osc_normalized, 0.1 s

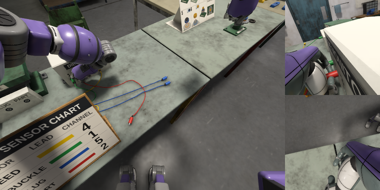R 596 -317 321, 80 -31 -51, -56 -13 -82, 16, tips 17 25 106, 17 68 108, 6 43 74, -10 40 66. L 522 315 39, 18 39 -90, 60 -77 -22, 2, tips 15 -35 105, 18 -58 109, 6 -46 63, -10 -44 55. Base. Head 0 59. Camera 148 -1 487, 52 0 -86, 0 -100 0

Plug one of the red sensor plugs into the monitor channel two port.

[0.000, 0.000, 0.000, 0.000, 0.000, 0.000, 0.67, 0.000, 0.000, 0.000, 0.000, 0.000, 0.000, 0.000, 0.000, 0.000, 0.000, 0.000, 0.000, -0.005, -0.002, -0.001, 0.000, 0.000, 0.000, 0.99, 0.000, 0.000, 0.000, 0.000, 0.000, 0.000, 0.000, 0.000, 0.000, 0.000, 0.000, 0.000, 0.000, 0.000, 0.000, 0.000, 0.000]
